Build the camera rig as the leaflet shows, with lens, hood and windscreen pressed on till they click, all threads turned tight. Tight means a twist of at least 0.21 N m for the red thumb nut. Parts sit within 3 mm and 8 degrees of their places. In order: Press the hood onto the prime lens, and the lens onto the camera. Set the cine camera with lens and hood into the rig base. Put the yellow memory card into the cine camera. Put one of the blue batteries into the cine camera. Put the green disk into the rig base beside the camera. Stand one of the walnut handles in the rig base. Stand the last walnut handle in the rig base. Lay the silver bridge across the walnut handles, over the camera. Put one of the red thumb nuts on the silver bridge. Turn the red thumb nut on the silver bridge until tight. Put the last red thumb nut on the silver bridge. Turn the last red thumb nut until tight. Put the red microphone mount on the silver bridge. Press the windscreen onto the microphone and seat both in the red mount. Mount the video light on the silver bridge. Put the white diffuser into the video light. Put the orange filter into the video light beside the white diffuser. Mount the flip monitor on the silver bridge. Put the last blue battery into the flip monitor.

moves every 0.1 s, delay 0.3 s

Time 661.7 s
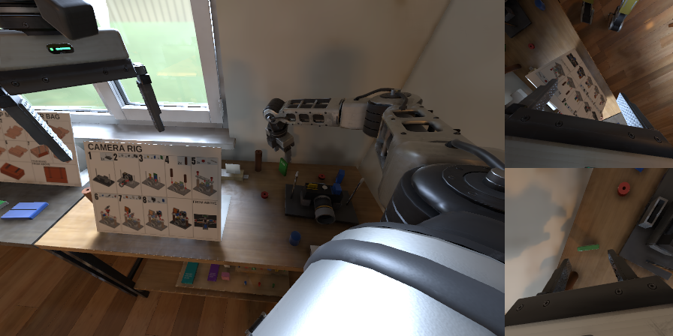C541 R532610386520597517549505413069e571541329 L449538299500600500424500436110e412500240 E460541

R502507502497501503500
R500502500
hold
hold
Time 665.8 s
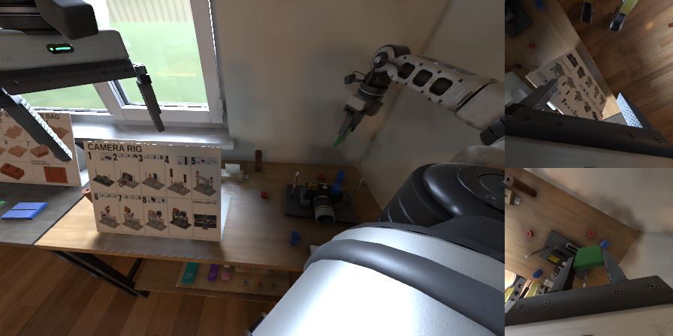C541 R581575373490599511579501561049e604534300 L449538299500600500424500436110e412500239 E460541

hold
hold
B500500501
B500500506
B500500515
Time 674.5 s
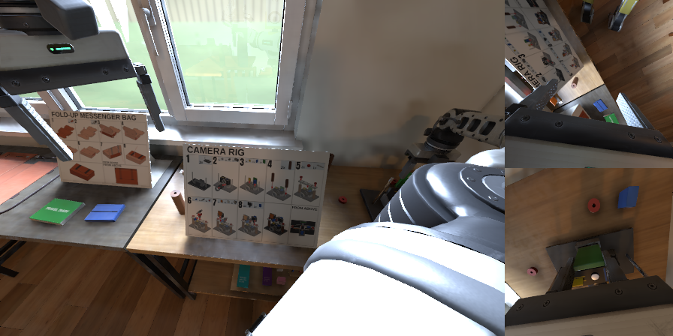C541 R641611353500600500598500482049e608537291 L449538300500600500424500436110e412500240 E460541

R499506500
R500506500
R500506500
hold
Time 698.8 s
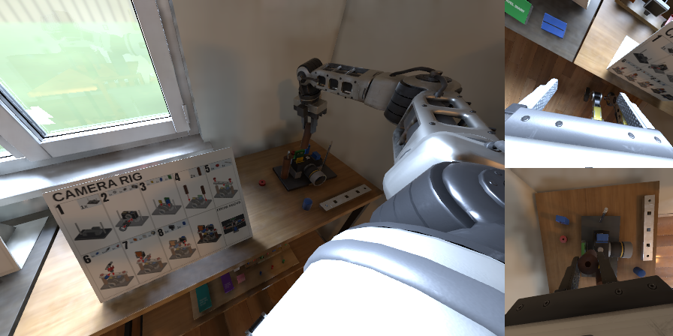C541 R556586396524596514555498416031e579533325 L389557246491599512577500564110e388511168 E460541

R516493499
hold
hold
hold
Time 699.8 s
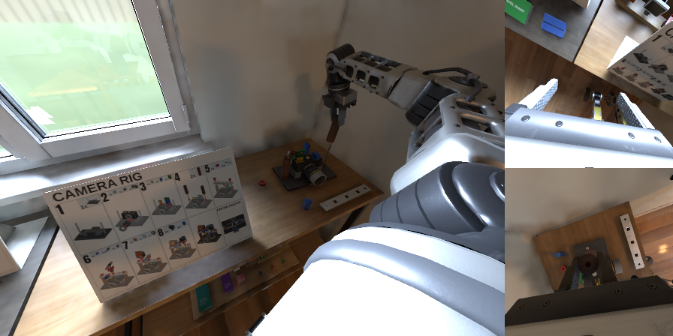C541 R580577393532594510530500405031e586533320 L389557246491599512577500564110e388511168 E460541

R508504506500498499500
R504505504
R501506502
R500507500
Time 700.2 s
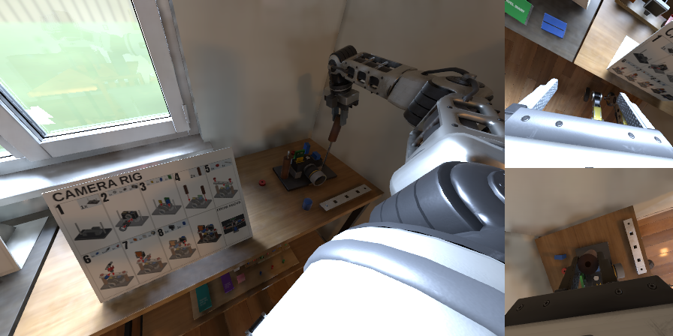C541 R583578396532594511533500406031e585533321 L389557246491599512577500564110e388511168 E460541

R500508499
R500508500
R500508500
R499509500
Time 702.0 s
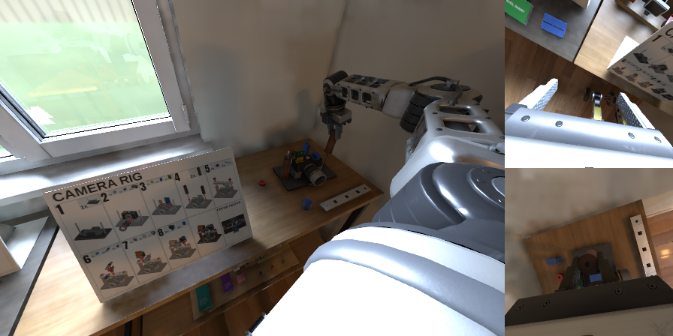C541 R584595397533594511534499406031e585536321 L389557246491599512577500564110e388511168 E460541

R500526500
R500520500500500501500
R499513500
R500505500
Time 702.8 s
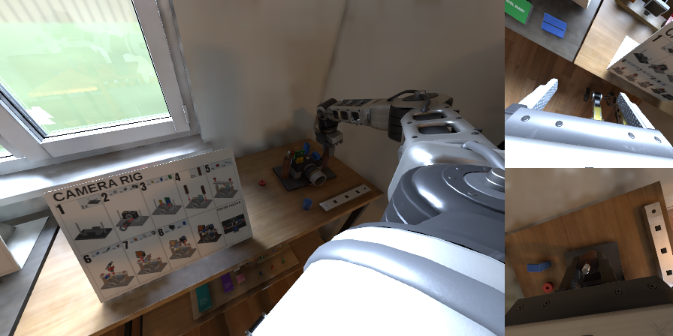C541 R584615397532594511534500406031e581541324 L389557246491599512577500564110e388511169 E460541

hold
hold
hold
hold
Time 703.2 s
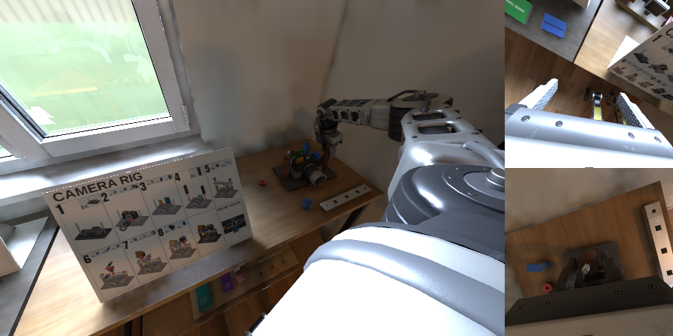C541 R584615397532594511534500406044e581541324 L389557246491599512577500564110e388511169 E460541

R499495500
R496487498
R493480497
R492479497
R495484498
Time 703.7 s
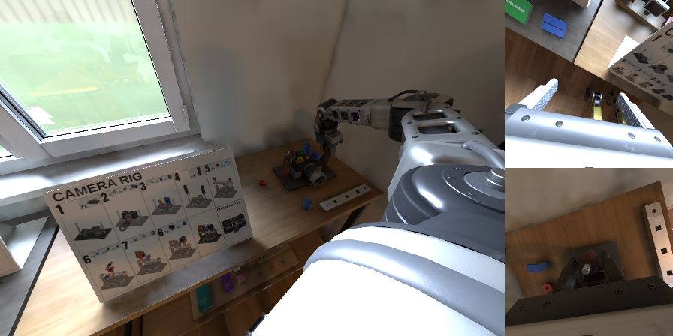C541 R584614397532594511534500406044e581540324 L389557246491599512577500564110e388510168 E460541

R498493500
hold
hold
hold
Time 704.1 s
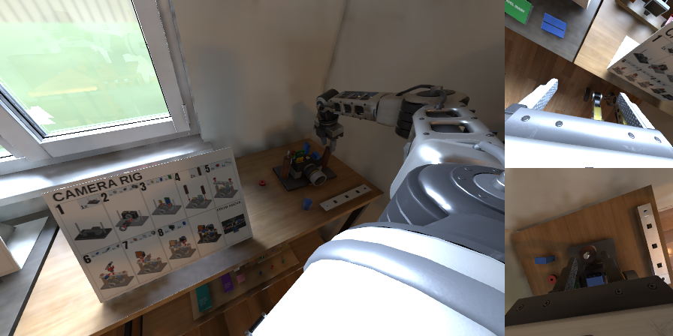C541 R581606396532594512534500406044e584538322 L389557246491599512577500564110e388511168 E460541

hold
Re500494500
Re499492501 Le500500500
hold
R499499500e498492501 Le500500500
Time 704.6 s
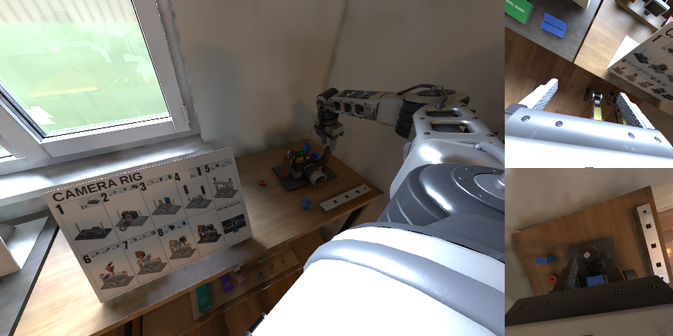C541 R581606396532594511534500406044e583538322 L389557246491599512577500564110e388511168 E460541

Re497492501
Re498492501 Le500500500
Re497493501
R500500500e497493501
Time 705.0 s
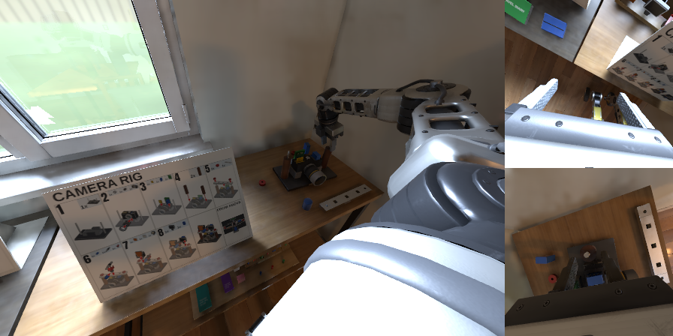C541 R581606396532594511534500406044e583535323 L389557246491599512577500564110e388511168 E460541

Re497493501
hold
hold
hold
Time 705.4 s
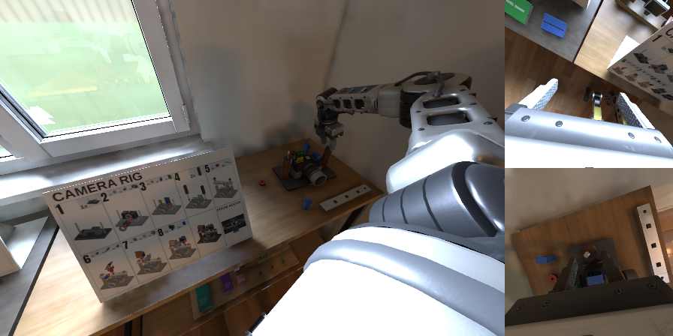C541 R581606396532594511534500406044e582532323 L389557246491599512577500564110e388511168 E460541

R496490496500499501500
R492480489
R487476474498500503500
R485477460497499505503
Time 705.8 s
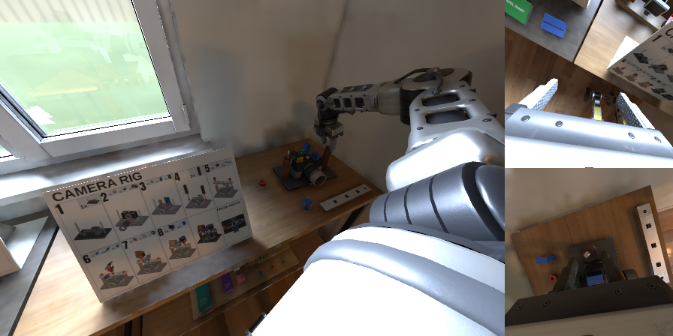C541 R581606396532594511534500406044e581531324 L389556246491599512577500564110e388510168 E460541

R488485450497498506500e535525466 Le500500501
R493495444497499507503
R507500444497499507500
R519502449496498508500
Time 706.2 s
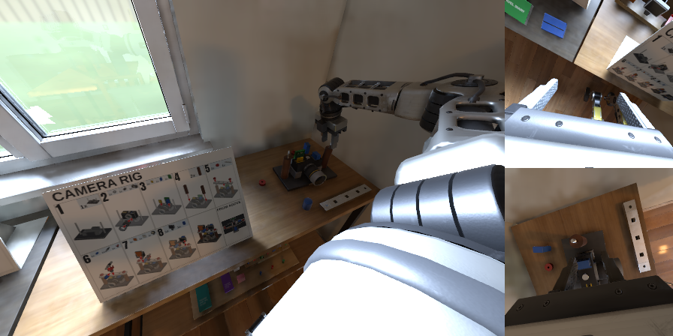C541 R576596385527596510535500406047e592534315 L389557246491599512577500564110e388510168 E460541

R533509459495498508500
R539518469496498508504e514522458
R532534480496498508500e508519468
R521548488497498507500e503513481
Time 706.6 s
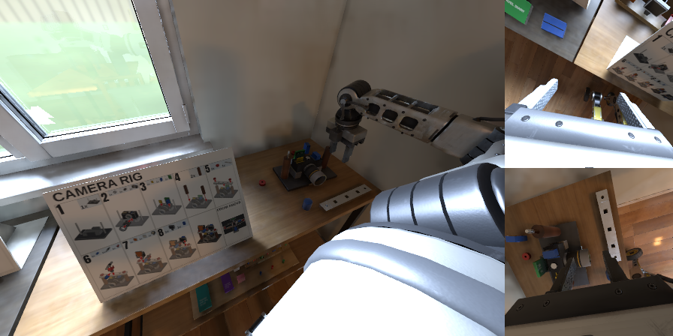C541 R578595362517598507538500407050e605547296 L389557246491599512577500564110e388511169 E460541

R511554493497499506500e500509491
R505553496498499505500e498509498
R503543498e498506501
R501530499e498505502
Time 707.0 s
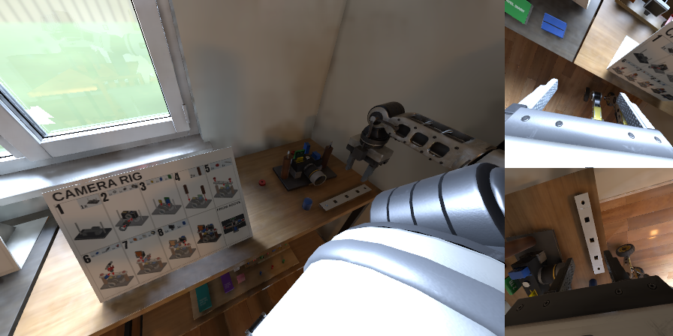C541 R590606353506600502540500409054e609554282 L389557246491599512577500564110e388511169 E460541

R500515500
hold
R500500500
hold
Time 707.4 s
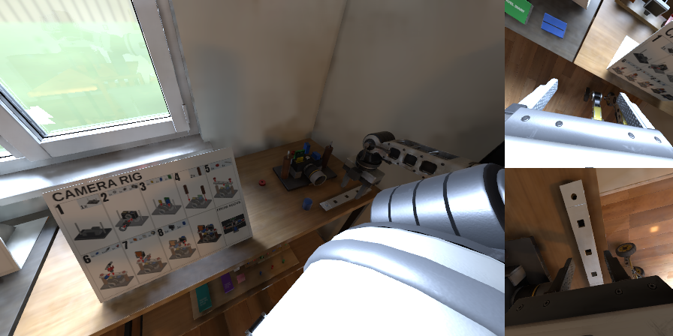C541 R592628351500600500542500409054e608557282 L389557246491599512577500564110e388511168 E460541

hold
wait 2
R500509500
R500517500
R499519501
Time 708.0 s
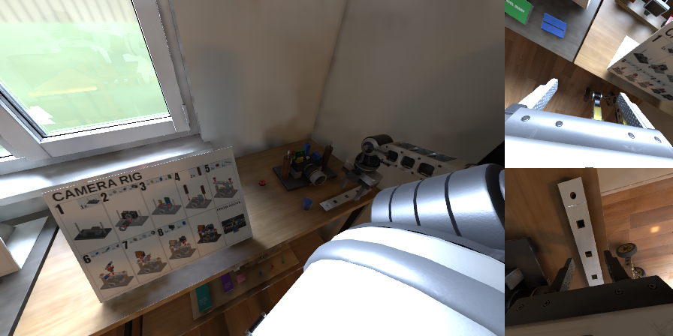C541 R593629351500600500542500409054e608558282 L389557246491599512577500564110e388511168 E460541

R499516501
R500509500
hold
R500500500
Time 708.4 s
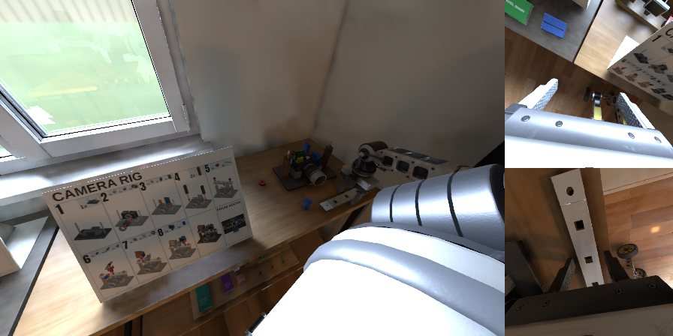C541 R592635351500600500542500409054e608558284 L389557246491599512577500564110e388511168 E460541

R500500500500500500475
hold
hold
hold
hold
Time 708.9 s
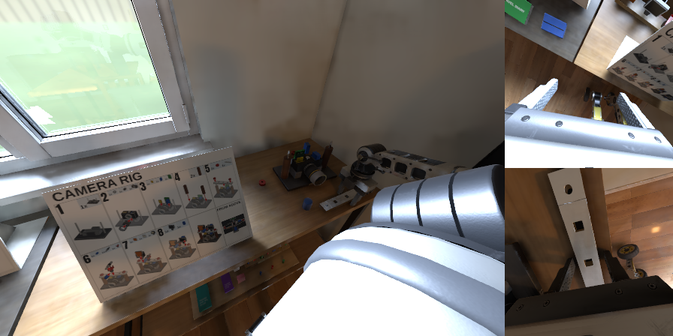C541 R592637351500600500542500409049e607558284 L389557246491599512577500564110e388511168 E460541

R500500500500500500493
R500500500500500500504
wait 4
R500488500e501500497
R498476500e502498495
R488464499e503494496
R477456499e503492499
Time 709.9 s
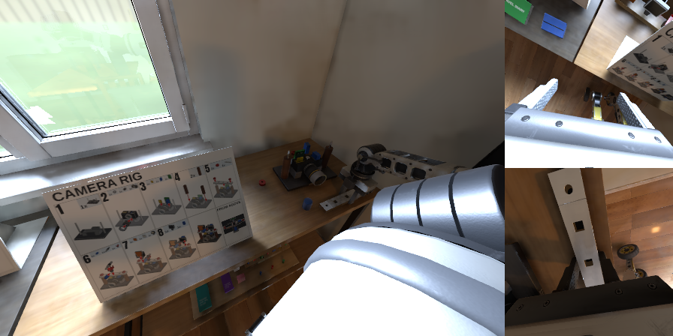C541 R592637351500600500542500409036e607558284 L389557246491599512577500564110e388511168 E460541

R463460498499501500500e500493507
R453469498499502500500e497494514
R447477498500502500500e494494521
R445481500500502500500e493484528
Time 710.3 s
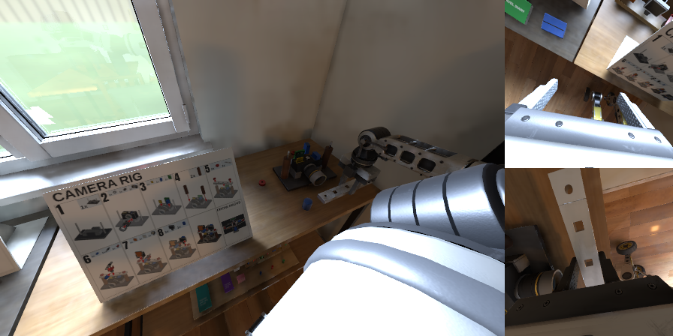C541 R585621351500600501541500409036e609557282 L389557246491599512577500564110e388511168 E460541

R448481509e489468539
R454480519500502501500e482461545
R470480534e477470542
R489480547500502500500
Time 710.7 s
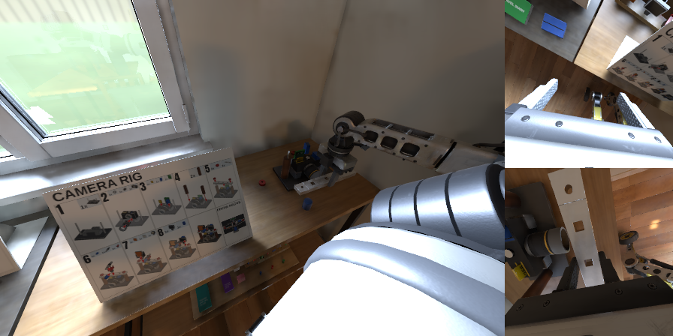C541 R565612350501600500539500408036e606552291 L389557246491599511577500564110e388511168 E460541

R505481552500502500500
R513484549
R514487540501501500500
R513490531
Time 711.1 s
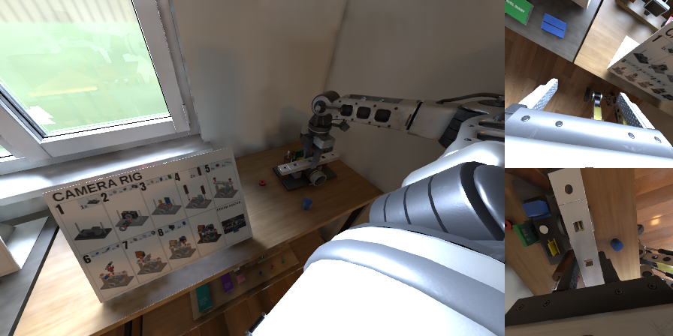C541 R552603364501600500536499407036e597538309 L389557246491599512577500564110e388511168 E460541

R511492525
R508494521
R505496513
hold
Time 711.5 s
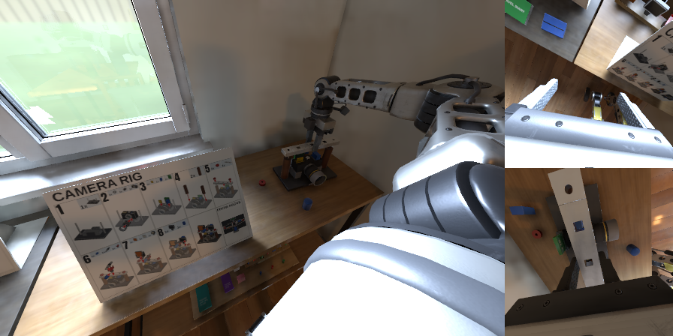C541 R557597383500600500534499406036e589534318 L389557246491599512577500564110e388511168 E460541

hold
hold
hold
hold
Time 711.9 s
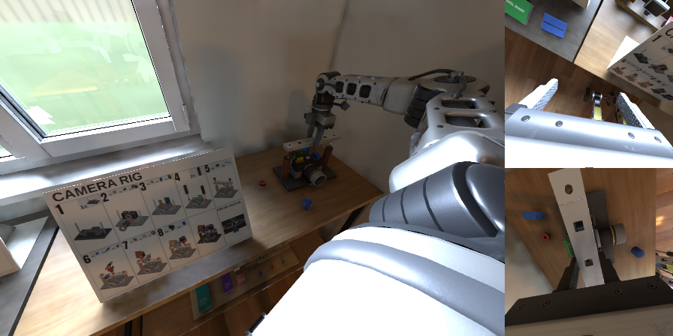C541 R559596388501600500535500406036e585532321 L389557246491599512577500564110e388511168 E460541

hold
R500503500
R499506499
R499506499
R500505500
R500504500
R500504500
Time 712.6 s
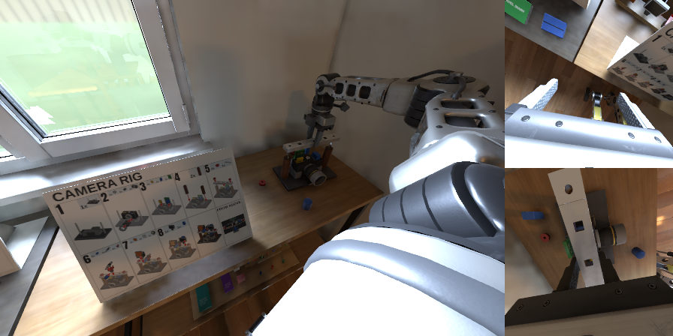C541 R559597388501600500534500406036e585533321 L389557246491599512577500564110e388511168 E460541

R500505500
R500505500
R500503500
Re499496499
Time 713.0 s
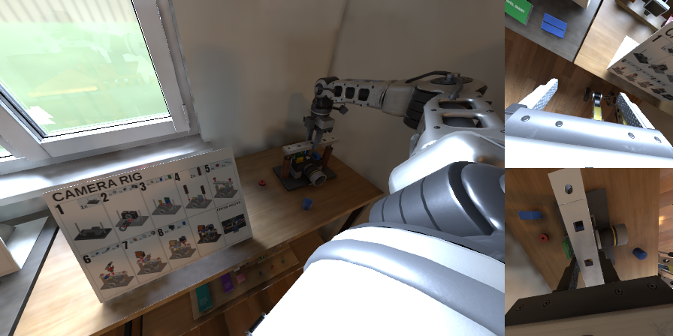C541 R559599388501600500534500406036e584533321 L389557246491599512577500564110e388511168 E460541

hold
hold
hold
R500503500
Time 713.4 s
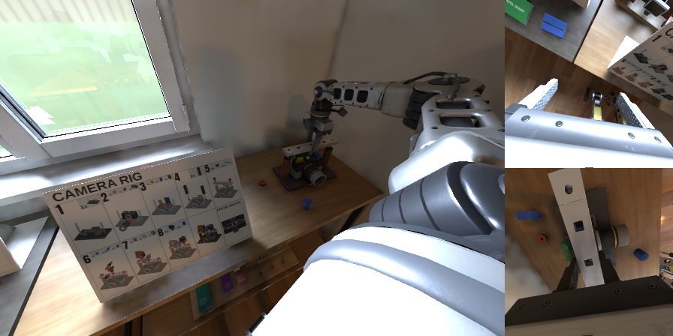C541 R559601388501600500534500406036e584533322 L389557246491599512577500564110e388511168 E460541

R500506500
R500507500
R500506500
R500504500
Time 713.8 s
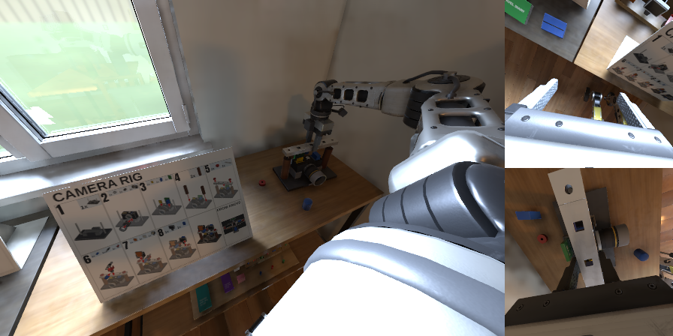C541 R559602388501600500534500406036e584533322 L389557246491599512577500564110e388511168 E460541

hold
hold
hold
R500504499
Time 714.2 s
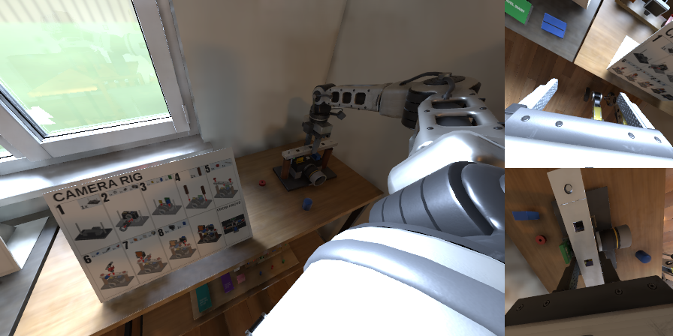C541 R559604388501600500535500406036e583533322 L389557246491599512577500564110e388511168 E460541

R500508499
R500509499
R500511500
hold
R501511499499500501500
